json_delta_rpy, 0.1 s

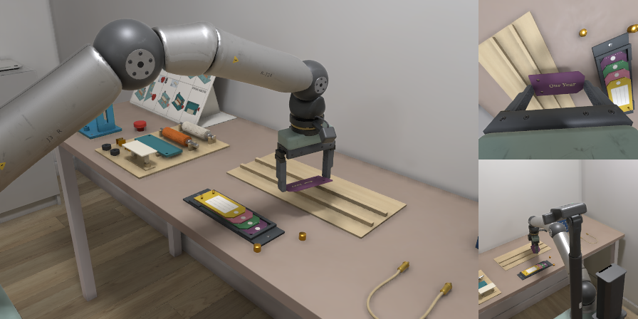R 719 -131 881, 8 2 -100, -94 33 -7, 101. Base. Camera 41 -652 1315, 62 67 -42, 73 -68 0

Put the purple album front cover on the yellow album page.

{"arm": {"position": {"x": -8.0, "y": 8.6, "z": -0.7}, "rotation": {"roll": -0.3, "pitch": 1.1, "yaw": 6.7}, "grip": 0.89}}
